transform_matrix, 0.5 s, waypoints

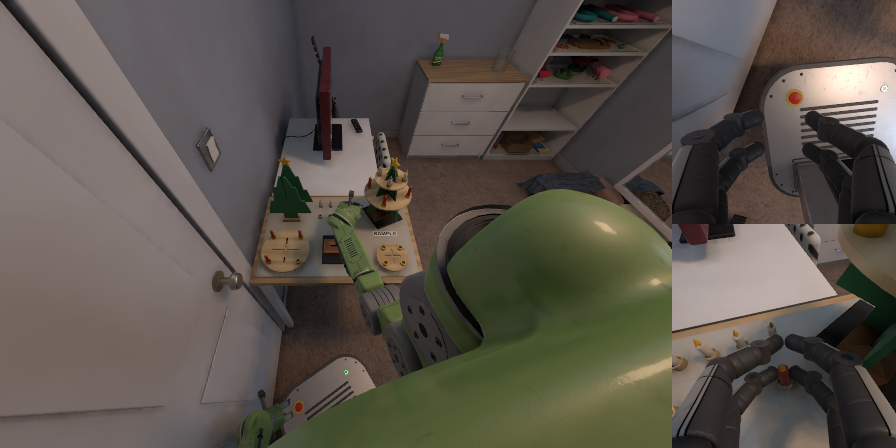R 613 -433 828, 55 -58 -60, -72 -69 0, 1, tips 18 -8 147, 18 9 147, -18 12 147, -18 -14 147. L 155 173 480, 5 -8 -100, -11 -99 8, 39, tips 18 28 147, 18 -28 147, -18 -28 147, -18 28 147. Base. Head -31 53. Camera 95 -39 1573, 51 -31 -80, -52 -86 0
right matrix: 0.419 -0.720 0.553 0.613 -0.431 -0.694 -0.577 -0.433 0.799 0.003 -0.601 0.828; gripper: 0.001; thumb: 0.018 -0.008 0.147; index: 0.018 0.009 0.147; middle: -0.018 0.012 0.147; ring: -0.018 -0.014 0.147
left matrix: 0.993 -0.112 0.046 0.155 -0.108 -0.991 -0.082 0.173 0.055 0.076 -0.996 0.480; gripper: 0.039; thumb: 0.018 0.028 0.147; index: 0.018 -0.028 0.147; middle: -0.018 -0.028 0.147; ring: -0.018 0.028 0.147
base: 0.000 0.000 0.000
head: -0.544 0.926

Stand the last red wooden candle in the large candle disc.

right matrix: 0.429 -0.701 0.569 0.608 -0.421 -0.713 -0.561 -0.411 0.799 0.001 -0.601 0.859; gripper: 0.000; thumb: 0.018 -0.003 0.144; index: 0.018 0.002 0.144; middle: -0.018 0.003 0.144; ring: -0.018 -0.006 0.144
left matrix: 0.993 -0.112 0.046 0.155 -0.108 -0.991 -0.081 0.174 0.055 0.075 -0.996 0.480; gripper: 0.040
head: -0.542 0.926
